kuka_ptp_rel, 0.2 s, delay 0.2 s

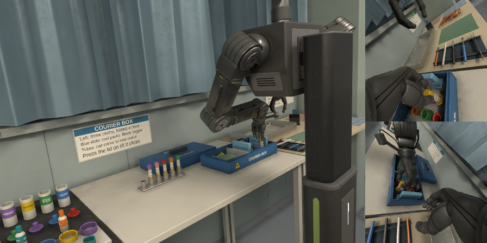R joints 30 111 -74 122 140 -21 -78, 301 -398 205, 0 1 -100, 70 72 0, 32, tips 13 17 105, 18 62 105, 4 62 105, -11 62 102, -23 63 92. L joints 39 -6 -92 90 13 -65 49, 303 -231 96, -1 -2 -100, -62 79 -1, 11, tips 12 -27 105, 17 -50 106, 3 -52 105, -11 -45 102, -23 -46 92. Torso joints 853. Base. Camera -464 921 473, 76 -63 -19, -65 -75 -10

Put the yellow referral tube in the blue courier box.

R: GRIP(32.3)
L: PTP_REL {A1 -0.01, A2 -0.03, A3 0.02, A4 -0.10, A5 0.01, A6 0.07, A7 -0.04}
L: GRIP(0.0)
L: SET_thumb({thumb_x -0.1, thumb_y 1.1, thumb_z 0.2})
